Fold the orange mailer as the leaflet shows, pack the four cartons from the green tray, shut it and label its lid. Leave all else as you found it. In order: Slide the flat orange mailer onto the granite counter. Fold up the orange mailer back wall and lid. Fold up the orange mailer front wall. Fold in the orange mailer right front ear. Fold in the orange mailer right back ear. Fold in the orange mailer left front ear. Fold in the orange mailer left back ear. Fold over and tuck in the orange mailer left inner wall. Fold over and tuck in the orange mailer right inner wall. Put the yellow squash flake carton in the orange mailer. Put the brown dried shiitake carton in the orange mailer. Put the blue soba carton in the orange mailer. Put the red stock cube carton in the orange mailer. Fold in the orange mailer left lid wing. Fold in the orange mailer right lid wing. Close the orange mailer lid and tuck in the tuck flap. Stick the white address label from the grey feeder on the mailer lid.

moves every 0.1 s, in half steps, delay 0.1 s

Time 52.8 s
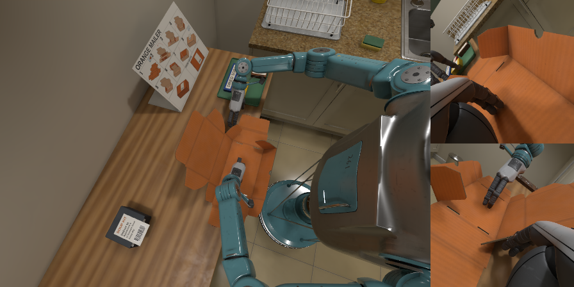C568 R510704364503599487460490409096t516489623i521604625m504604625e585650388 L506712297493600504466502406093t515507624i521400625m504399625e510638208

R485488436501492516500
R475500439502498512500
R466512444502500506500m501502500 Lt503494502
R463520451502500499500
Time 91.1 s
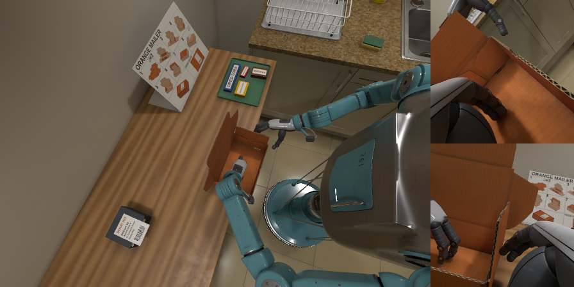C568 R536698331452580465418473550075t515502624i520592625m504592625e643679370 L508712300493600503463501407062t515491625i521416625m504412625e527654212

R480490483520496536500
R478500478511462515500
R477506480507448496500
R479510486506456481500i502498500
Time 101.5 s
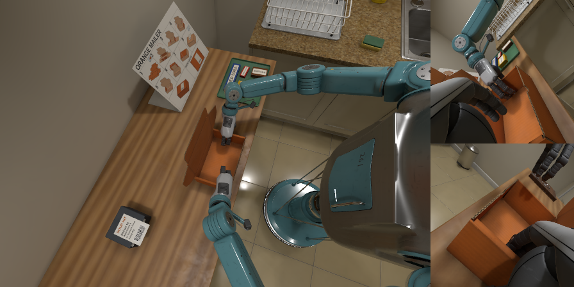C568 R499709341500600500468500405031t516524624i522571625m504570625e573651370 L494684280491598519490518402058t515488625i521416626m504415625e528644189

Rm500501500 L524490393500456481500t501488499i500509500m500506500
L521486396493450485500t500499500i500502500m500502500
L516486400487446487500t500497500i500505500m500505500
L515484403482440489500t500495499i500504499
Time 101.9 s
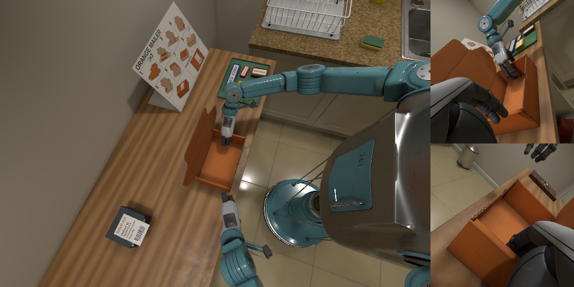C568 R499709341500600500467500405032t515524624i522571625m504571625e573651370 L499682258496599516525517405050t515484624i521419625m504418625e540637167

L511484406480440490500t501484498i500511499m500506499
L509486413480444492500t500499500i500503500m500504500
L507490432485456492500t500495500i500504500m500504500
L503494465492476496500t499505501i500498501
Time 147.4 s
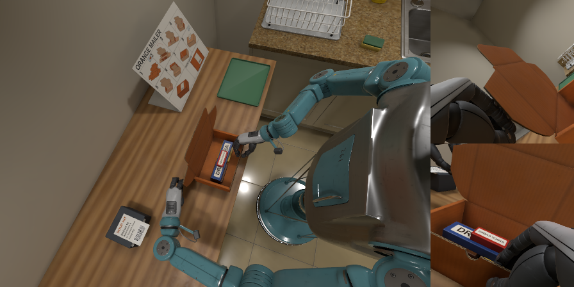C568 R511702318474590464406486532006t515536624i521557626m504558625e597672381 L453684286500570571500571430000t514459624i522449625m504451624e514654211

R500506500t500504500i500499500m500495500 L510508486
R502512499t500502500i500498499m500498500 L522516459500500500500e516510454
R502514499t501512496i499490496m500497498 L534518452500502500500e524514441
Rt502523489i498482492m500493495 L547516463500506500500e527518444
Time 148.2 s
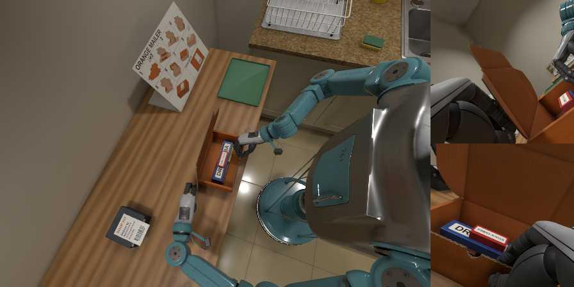C568 R511703318474590464406486531000t515541623i520552625m505553624e598672380 L466688280505571570495571429000t514459624i521449625m504451624e521658198

Rt504528486 L540502531499508498500
L535494541499498498500
L532488550500490500500
L529484555500482500500
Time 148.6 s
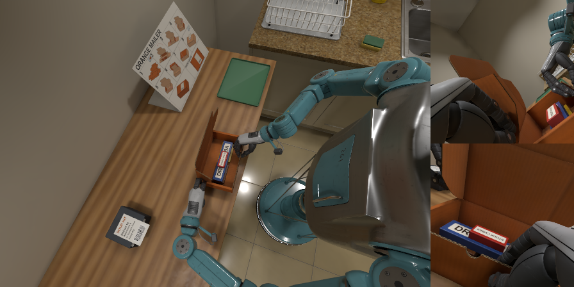C568 R511703318474590464406486531000t515541623i520552625m505553624e598673381 L474688286508571570492571430000t514459624i521450625m504451624e523660197

L518486559500478500500t501497499m500499501
L497490558502476499500
L479496551502480499500e491502522
L472500541500484500500
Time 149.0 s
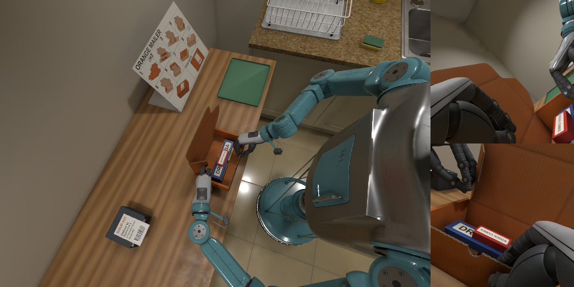C568 R511703318474590464406486532000t516541623i520553625m505552624e598673381 L477686297498571571502571429000t515459624i522450625m504452624e525663196

L472502531501488502500
L477504520501492502500
L483504512500494500500
hold
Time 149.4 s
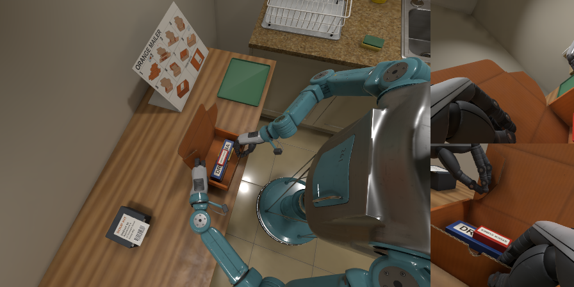C568 R511703318474590464406486532000t516541623i520553625m505552624e598673380 L472686304492570571508571430000t515459624i522449625m504452624e523663201

R501502497 L508500491498504501500
R501496497 L533494468498512501500
R501492497t501516493i500487495m500495498 L545492445500516500500
R499490498t500502500i500499500m500499500 L537492430502518499500
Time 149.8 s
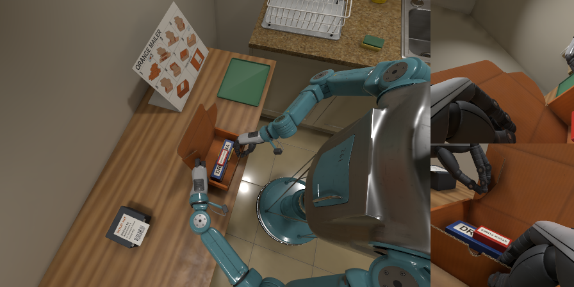C568 R511703318474590464406486532000t516541623i520553625m505552624e598673380 L474686302493571570506571429000t515459624i522449625m504451625e524663199

R500492500t500499500i500501500m500501500 L515492421497516499500
Rt500499500i499501500m500502500 L490490415490508497500e500466451
R500490500t500499499i499502499m500502499 L479490412484498491500m500499500e498454446
R500474500t500499499i500502499m500503499 L485492412480486479500t500501500i500498500m500496500e505448435
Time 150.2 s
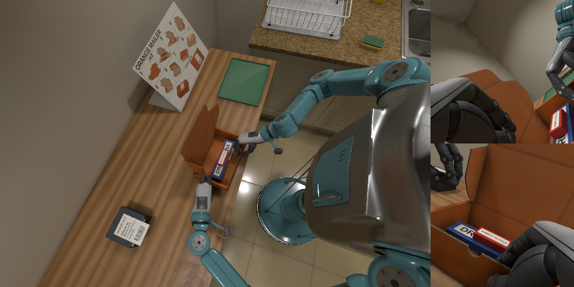C568 R511702318475590464406486532001t516538624i520555626m505553625e597672381 L478684286500573569500569427000t515459624i522449625m504451625e527659188

R499456504501498502500t500497500i500504500m500504500 L510496435478474467500t500504500i500494500m500493500
R503442516504490507500t500492500i501508500m500507501 L546502480479464458500t501508501i500489501m500489501
R503446522506486511500t500497500i501504500m499504501 L562504515485464463500t501505501i500494500m500494501
R506468523506484511500t500499501i501501500 L551502521493472473500t500508500i500492500m500492500
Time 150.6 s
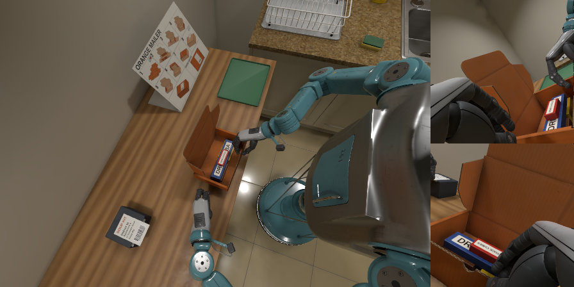C568 R511694319473590464406483529009t516534624i520559625m505558624e596670383 L480683273506581558526554420004t515463624i522444625m504444625e529648174

R503486522504484511500 L531502517498480482500m500495500
R503494520504484511500 L522504514499486485500t500504500
R505496521504486511500 L522504514497486486500
R505494521504486511500 L523504513497486486500
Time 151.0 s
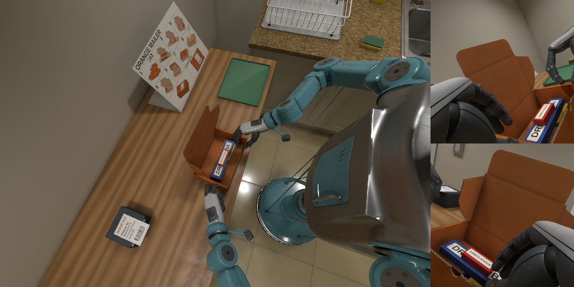C568 R512689324470589464405475517012t516533625i521560625m504560625e600665390 L488684276509582556547546425019t515470624i522436625m504436625e529642170

R503494522506484511500 L523504513497486486500
R503494522506482513500t500502499 L525504517499486485500t500501500m500499500
R505494528507480514500t500509498i500496499m500498500 L525506523502482482500
R507492532506478517500t499502500i500498500m500499500 L524510526502478480500
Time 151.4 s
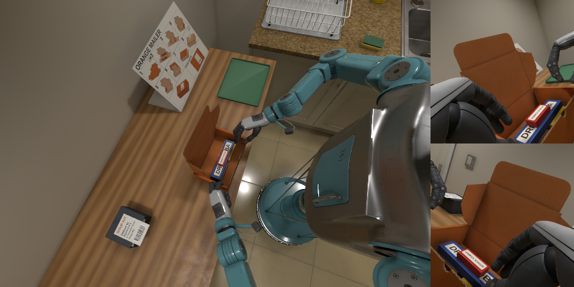C568 R513688328467587464406466505012t516534625i521560625m504560625e604659396 L493685279512582556558540429020t515471624i522436625m504436625e527637171

R505492534506476517500t500505499i500497499m500499500 L519510523502476480500
R504492537508474518500t501511496i500492497m500496498 L520512527504474480500i499499500
R502490548510468524500t500503500i500497500m500496500 L524518538507466472500
R497488560510460528500t499499502 L527524548510458467500
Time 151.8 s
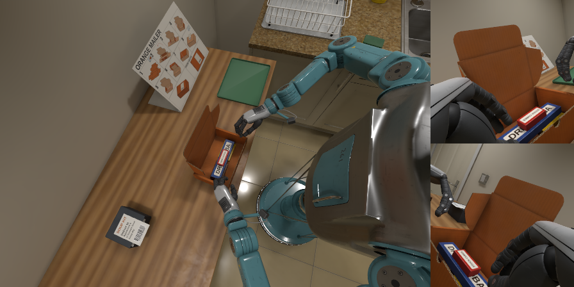C568 R514686335462585463412455487000t516542623i521555624m504558624e610651402 L498687285514579559574531441021t515471624i521436625m504435625e532651173

R486488564507464527500t499498502i500499501m500498501 L522524541509462471500
R474488562504472524500t500502501i500497501m500496501 L514522529506474481500
R472492554505474520500i500496500m500496500e463446508 L510522522504482486500t500499500i500501500
R459496560503472520500t500504499i500498499m500499500e451470498 L507528514503488490500
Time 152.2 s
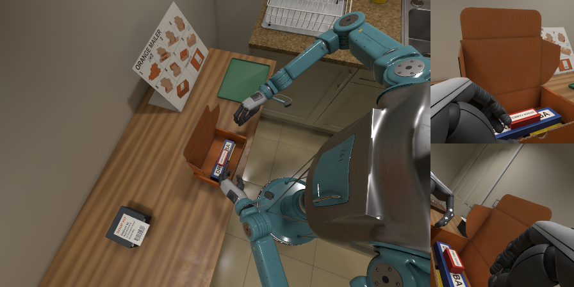C568 R511683348456579458428441464000t515541625i521554625m504554625e607633408 L503691293513572568591518463021t515471624i521435625m504435625e541668182

R442500571501468523500t501514495i499492497m500497498e428488487 L506534506501494496500m500501500
R423500571501470523500t501513495 L503540501t500497500i500502500
R414504559501478516500t501504499i500497499m500499500 L498540501t500500501i500501500
R410510535499486511500 L500530500t500496500i500505500m500505500
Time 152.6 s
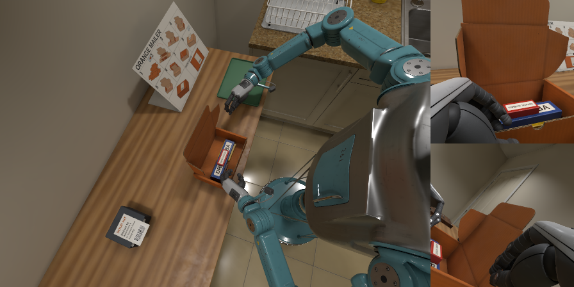C568 R499683361454573449447432450000t514545624i521553626m504552625e593630406 L504698295513571569594514468019t515470624i521436625m504436625e546673186

R408514510499492504500t501502499i500498499 Lt500495500i500505500
R418510477501494502500 Lt500494500i500505500m500505500
R437500445502492499500 Lt500495500i500501500m500505500
R461496441500492500500 Lt500495500m500505500
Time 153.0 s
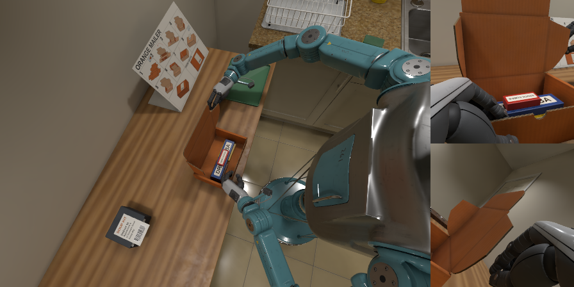C568 R481684363455570445456429445000t515543624i521553625m504552625e572636393 L504702295513571569594514468010t515465625i521440626m504441625e547674186

R481496462 Lt500495500m500500499
R493500486500500500500 Lt500495500
Lt500496498i500504499m500503499
Lt501486494i500512496m500508498
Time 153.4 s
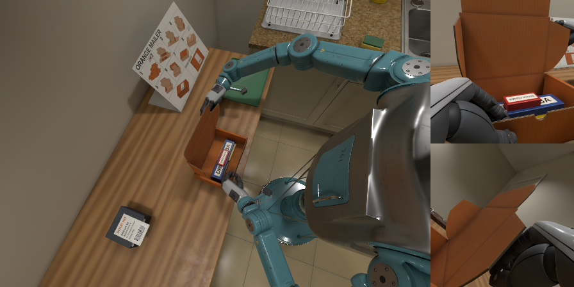C568 R476684355458571443457429444000t515543624i521553625m504552625e566637388 L504702295513571569594514468003t515459625i521441626m504442625e547674186

R500500500 Lt503477488i499518493m501512496
Lt504472485i499520491m501512494
hold
Li501518492
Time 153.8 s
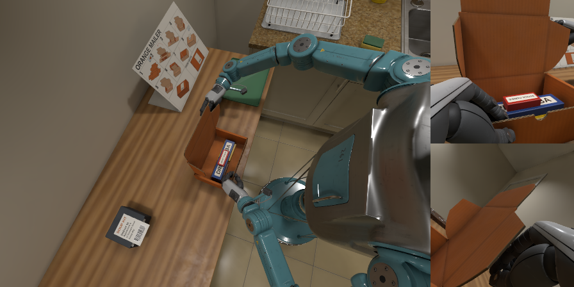C568 R476684355458571443457429444000t515543624i521553625m504552625e566637388 L504702295513571569594514468000t515457623i519444625m504445625e547674186

R508502504 L499502498i503518492
R544512523500506500500 L500508500
R576520536500512500500 L501512502
R581518521
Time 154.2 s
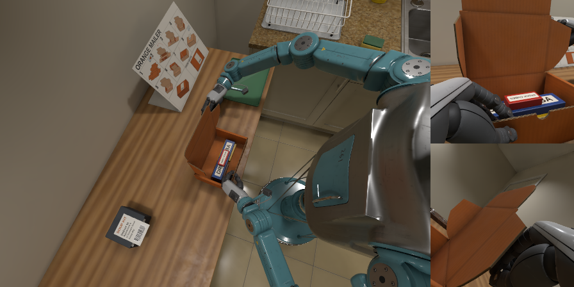C568 R479685356457571444456429444000t515543624i521553625m504552625e570636391 L503703295513571569594514468000t519458624i528446625m504446624e547674186

R565510493500498500500 L503508501t499472486m501509496
R549510475500488500500e522492516
R536510469500482500500
R527508461500482500500
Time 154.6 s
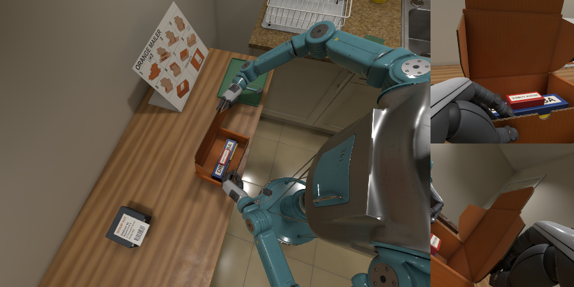C568 R493688357456571445456429444000t515543624i521553625m504552625e583635400 L504703295513571569594514468000t520458624i529446624m505446625e547674186

R517506452500486500500
R505498446500494500500
R495490442499504498500 Li491517491m499510495
R491486436500514500500
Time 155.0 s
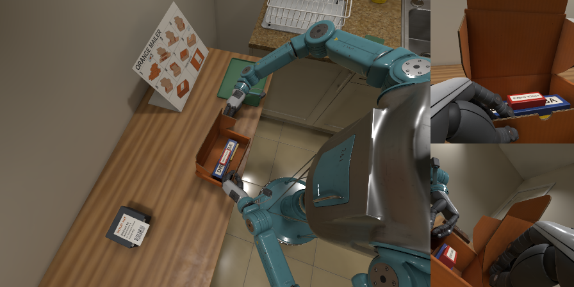C568 R498688349461571441461429441000t514543624i521552625m504551625e582635400 L504703295513571569594514468000t520458624i529446624m506446625e547674186

R486486433500520500500m500502500
R469488447500522500500
R452490466500522500500 Lt500473486m501511494
R447498480498520501500
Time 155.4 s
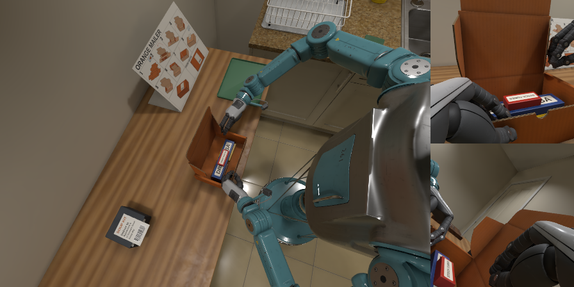C568 R494686337454571447454430446000t515543624i521553625m504550624e584637400 L503703295512571569594515468000t518457623i524445625m503446625e547674186

R453504491500516500500
R461506498500512500500
R471504501
R484502501
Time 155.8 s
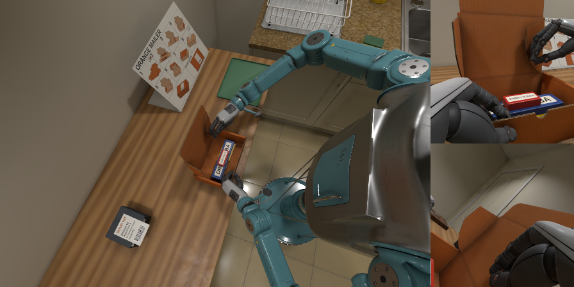C568 R484686334448571452448429452000t515543624i521553625m504551624e580642396 L503703296512571569594515468000t518457623i524445625m503446625e547674186

R501500502 Li496520490m502512493
R535496503500492500500
R566492507500484500500
R574490524500482500500 Lt499474486i499518491m500511494
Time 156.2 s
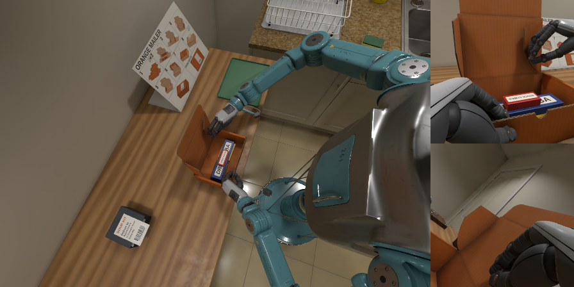C568 R485686335448571452448429452000t515543624i521553625m504552624e581641397 L503703296512571570594515468000t518457623i521445625m505446625e547674186

R567492541501482497500
R552488558504490492500
R538476561506502485500 Li502517493
R529450535501520472500t500500499i501500500m500502501
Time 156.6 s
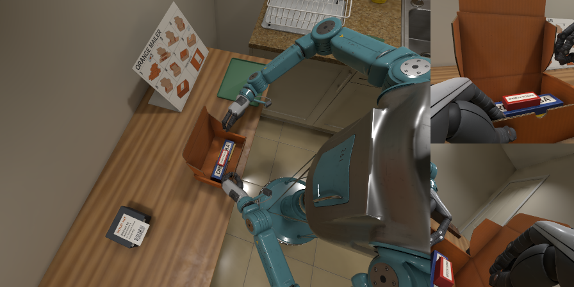C568 R499684342455572448453431446000t515543624i521553625m504552624e589634404 L504703296512571570594515468000t517456623i517445624m505445625e547674186

R523426500497532461500t500496500i500502500m500503501
R518414477495538455500t500489500i500509500m500509500 Lt498475487i499519491
R511414471494542458500t500495500i500503500m500503500
R499416471490544463500t501493500i500506500m500506500
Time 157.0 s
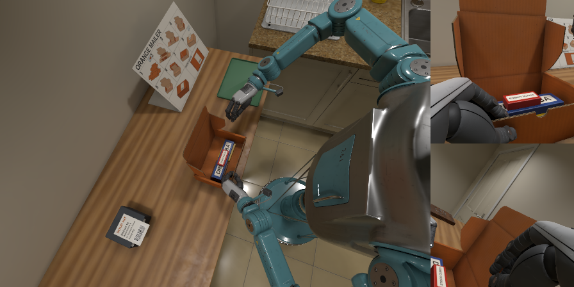C568 R504670345465582455427446458002t515539624i521556625m504556625e596617408 L503703295512571569594515468000t519456623i524444625m505445625e547674186

R482420472488544470500i500502500
R459426472485542482500t500494501i500506500m500506500 Lt494473486i491518490m499510495
R439432470483542493500t500497500i500503500m500503500
R425438471481542500500t500497500i500503500m500503500
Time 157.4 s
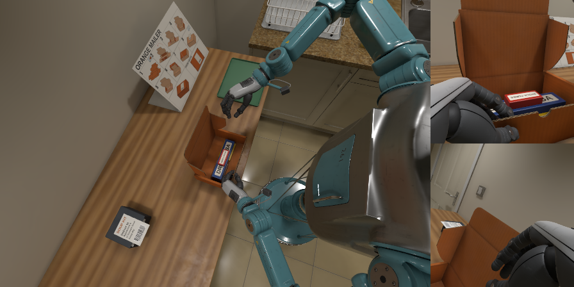C568 R501654339469585458409461488015t515532624i521562625m504562625e592601406 L503703295512571569594514468000t520458623i526446625m505446624e547674186

R414442472480544505500t500498500i500502500m500502500 Li497518492m501512494
R409442470480544509500
R414446472482540510500
R445464483487526506500t500499500 Lt496474487i495519491m502513493
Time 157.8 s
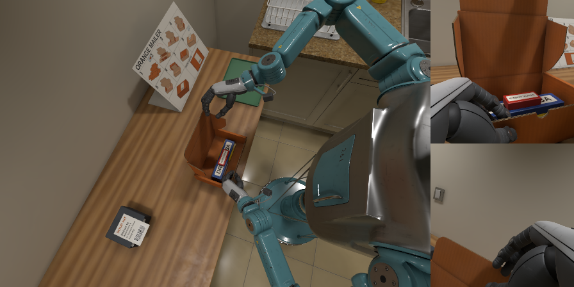C568 R484641333454578458411460522021t515529624i521565625m504565625e578604400 L504703296512571569594515468000t518457623i525445625m503446625e547674186

R479486494
hold
Li498518491m501512493
hold
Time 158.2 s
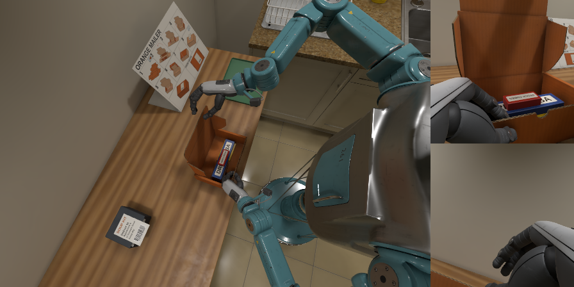C568 R477636331448575459415460535022t515528624i521565625m504565625e572604396 L504703296512571569594515468000t518457623i521445625m505446625e547674186

Lm500511494
Lt495474487m498509496
hold
R498502501
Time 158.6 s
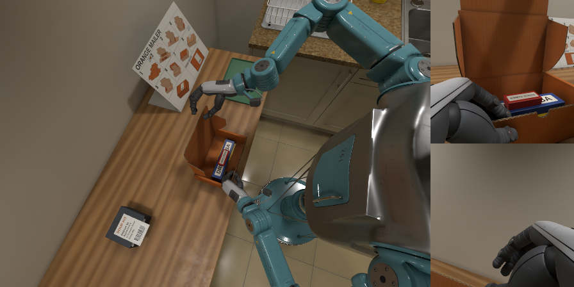C568 R477636330448575459415460535022t515528624i521565625m504565625e572604396 L504703295512571569594515468000t519457623i524446625m506446625e547674186

Li495519490m500511493
hold
hold
R489528487499496498500t500502500i500498500
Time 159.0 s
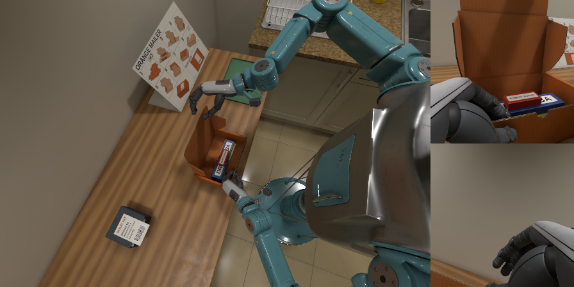C568 R477637331448575459415460535022t515528624i521565625m504565625e572605396 L504703296512571569594515468000t518457623i523446625m505446624e547674186

R479554475499494496500t501507499i499495499m500498500e473524482 Li497518491m500511494
R480564473499496496500t500502500i500499500m500499500e473528482
R488550477t501509498i500494498m500496499 Le497496497
R495530485t500499500i500499500m500498500 Lt496474487i501517492
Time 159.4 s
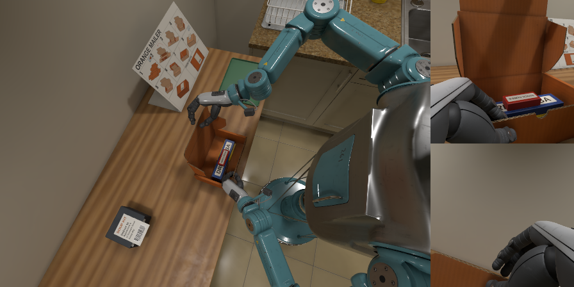C568 R474647326450576457414462532016t515532624i521562625m504564625e568608393 L504703296513571570594515468000t517457623i518445624m505446624e547674186

Rt500502501i500497501m500496501
R499502498m500496500
Rt500502501i500496500m500495500
Rt500504500i500494500m500495500
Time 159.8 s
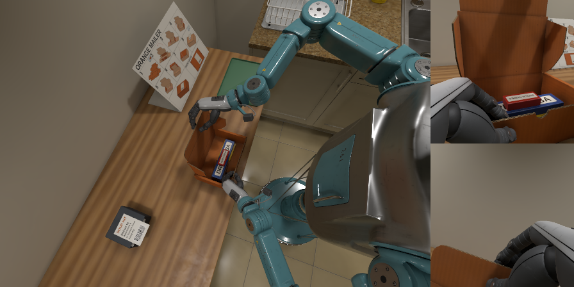C568 R473649325450575457414461532009t515535624i521559626m504559625e566611392 L504703296513571570594515468000t517457623i521445625m505446624e547674186

Rt500505500i500494500m500495500
Rt500505500i500494500m500495500
Rt500503499i500496499m500499500
Rt501519492i499486494m500495497
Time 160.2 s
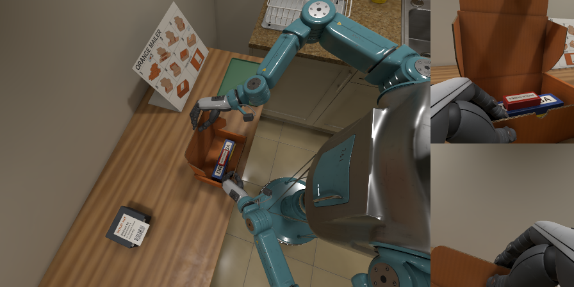C568 R473649325450575457414461533002t516537625i521555627m504553625e566611392 L504703296513571570594515468000t517457623i521445625m505446624e547674186

Rt504533483i498477488m501491494 Lt495475487
Rt505539477i497473484m501489493
R500500500501500504500
R515504495512498530500i498472484e515568512
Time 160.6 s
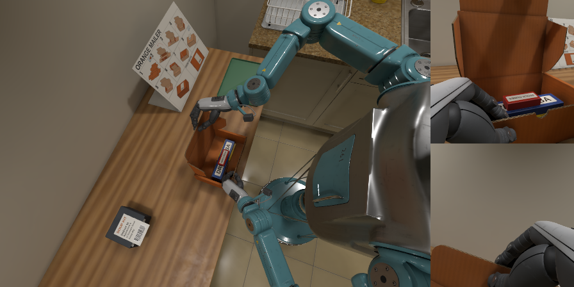C568 R473649325450576457414462533000t516541624i521553625m505551624e566611392 L504703296513571570594515468000t517457623i521445625m505446624e547674186

R530506488521498556500m499489494e528626514
R537508490526502571500t504536479e534634505
R533510491525502574500e532612493
R531514492524500570500m503491495e527590487
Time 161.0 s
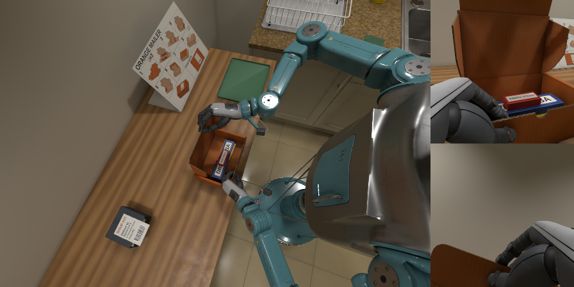C568 R478650323425557467435428524000t517541623i521554626m502550623e570630393 L504703296512571570594515468000t517457623i521445625m505446624e546674186

R530518490523500562500e520574485
R527522491520500552500e513558483
R523524492514500542500e509544482
R519526494510500528500
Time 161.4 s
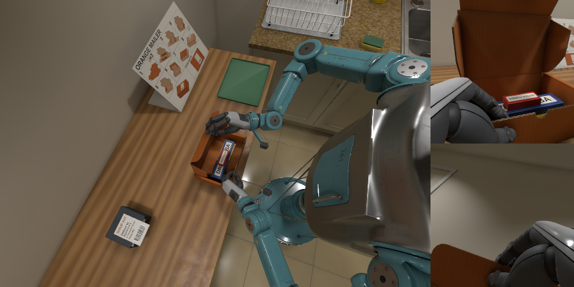C568 R484653321408528473468406511000t517541623i521555626m504550624e574645391 L504703296512571570594515468000t517457623i521445625m505446624e546674186

R515532495505500515500
R509538497501500504500t502535479i498470483 Lt494476487m500513493
R504542499498500494500t501531483i498473486
R498542501496500489500t501515494i499487495m500494498
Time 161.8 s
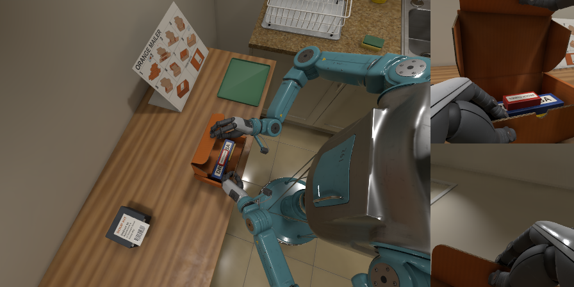C568 R487657320406520474477403509000t516542623i521554626m504553624e576651388 L504703296512571570594515468000t517457623i521445625m507446624e546674186

R496536501495500487500t501500500i500501500m500498499 Lt494476488m498511495
R498528501497500486500t502500499i500503500m500499499
R499522498497500486500t502500499i500504500m500499499
R499518498495500487500t502499499i500503500m500498498 Lm499512493
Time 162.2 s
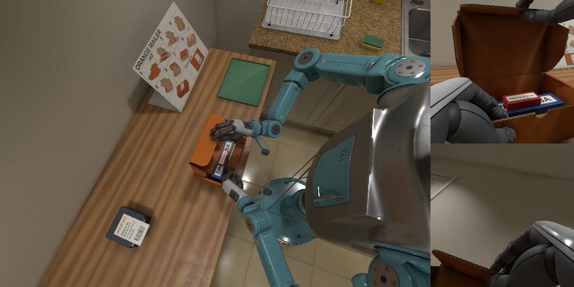C568 R487662320407526473471405511003t516539624i521555625m504558626e576652388 L504703296512571570594515468000t517457623i521445625m506445625e546674186

R497518499496500489500t501498500i500504500m501498498
R494522500t500490500i500509500m501504498
R492528501t499484501i500512500m501509498e494502494
R489530499t499488501i500509500m500508498
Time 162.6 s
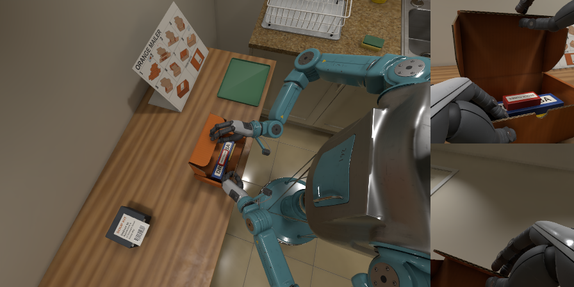C568 R487665320408529473466407513017t517533624i521562625m505566626e577653388 L504703296512571570594515468000t517457623i521445625m506446625e546674186

R485530501t499495501m500503499
R482532504i500501500
R480534505m499496500
R477534506m499493499
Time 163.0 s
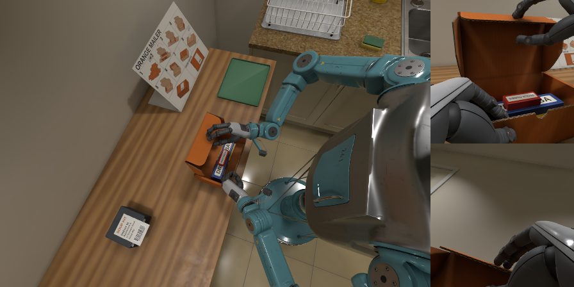C568 R484669321408529473467407513035t515524625i521570625m505578625e576654386 L504703296512571570594515468000t517457623i521445625m506446624e546674186

R471534508m499490499
R468532511m500488498
R468528511m500487498
R478520510m500489498
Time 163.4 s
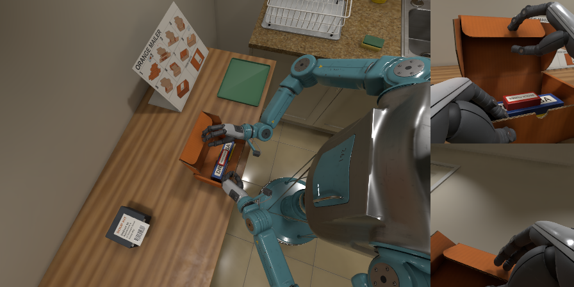C568 R479675322408529473466407513032t515525625i521570625m504573625e574655383 L504703296512571570594515468000t517457623i521445625m506446624e546674186

Rm500491499
R513496495m500494499
R537480485e513492519
R549466481m500499500e517488524
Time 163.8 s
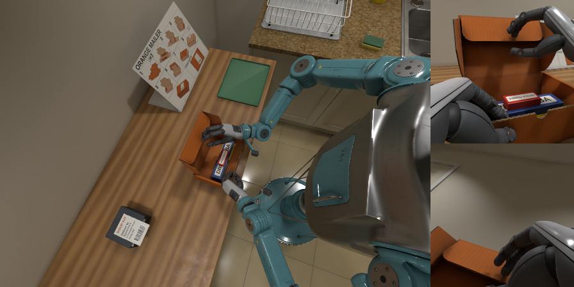C568 R479675322409530473466407513027t515525625i521570625m504564624e574656382 L504703296512571570594515468000t517457623i521445625m506446624e546674186

R545456483m500501500e516488522 Lt493476488m499513493
R533452486m500502501e513486519
R521452493i500499500m500503501e506484517
R516454505492496488500t500495500i500505500m500509501e512472528
